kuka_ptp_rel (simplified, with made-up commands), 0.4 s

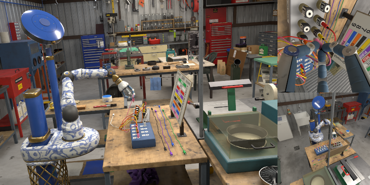R joints 73 -55 84 105 42 49 25, 494 269 1103, 62 -16 -77, 72 -27 63, 8, tips 0 -19 146, 8 0 143, -9 0 143. Torso joints 541. Base. Camera 471 -1662 1685, 3 96 -27, 100 -6 -7

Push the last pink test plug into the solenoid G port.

PTP_REL {A1 2.71, A2 -1.67, A3 6.12, A4 3.80, A5 3.14, A6 -7.42, A7 -1.97}
GRIP(7.7)
